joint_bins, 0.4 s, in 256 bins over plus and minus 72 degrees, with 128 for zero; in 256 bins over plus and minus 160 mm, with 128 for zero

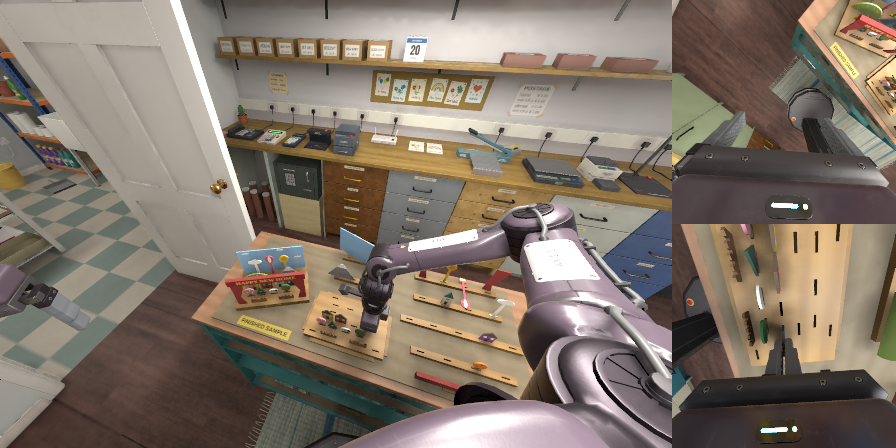R joints 75 54 -113 105 -58 -17 -93, 377 -239 74, 1 0 -100, 77 -64 1, 2. L joints -16 136 21 113 -69 39 134, 418 344 431, 0 0 -100, -1 -100 0, 110. Torso joints 895. Base. Head -22 42. Camera 119 -18 777, 69 -29 -66, -38 -93 1

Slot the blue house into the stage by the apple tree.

128 127 128 127 127 129 128 29 128 128 128 128 128 128 128 255 128 128 128 128 128 128
